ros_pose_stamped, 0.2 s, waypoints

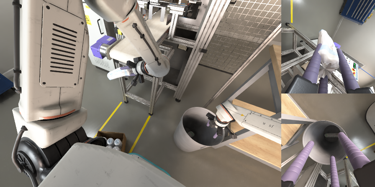R 570 -276 628, 6 -23 -97, -99 -11 -4, 78. L 525 356 913, 8 84 -53, -57 47 67, 43. Head 29 53. Camera 120 34 1365, 52 29 -80, 48 -88 0
right_pose: {position: {x: 0.5700, y: -0.2755, z: 0.6278}, orientation: {x: 0.738, y: -0.664, z: 0.101, w: 0.067}}
right_gripper: {position: 0.0779}
left_pose: {position: {x: 0.5247, y: 0.3561, z: 0.9127}, orientation: {x: -0.244, y: 0.840, z: 0.451, w: 0.179}}
left_gripper: {position: 0.0426}
head: {pan: 0.500, tilt: 0.930}

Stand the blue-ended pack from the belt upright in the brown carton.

right_pose: {position: {x: 0.5699, y: -0.2755, z: 0.6278}, orientation: {x: 0.738, y: -0.664, z: 0.102, w: 0.067}}
left_pose: {position: {x: 0.4990, y: 0.3548, z: 0.8653}, orientation: {x: -0.209, y: 0.881, z: 0.395, w: 0.156}}
left_gripper: {position: 0.0414}
